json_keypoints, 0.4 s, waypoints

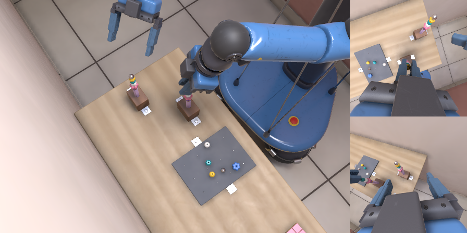R 587 -249 194, 62 30 -72, 43 -90 0, 94. L 558 -71 181, 29 -22 -93, -59 -80 0, 14. Base. Camera 795 181 1002, -19 -25 -95, -76 66 -2
{"right": {"points": [512.6, -283.9, 280.5, 563.0, -197.0, 193.6, 611.8, -300.0, 193.6]}, "left": {"points": [523.2, -45.4, 293.2, 548.4, -84.9, 181.4, 568.4, -57.7, 181.5]}, "base": [0.0, 0.0, 0.000]}

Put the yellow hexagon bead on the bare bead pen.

{"left": {"points": [522.9, -44.5, 282.0, 552.1, -78.6, 170.3, 564.2, -62.2, 170.3]}, "base": [-0.1, -0.1, 0.000]}
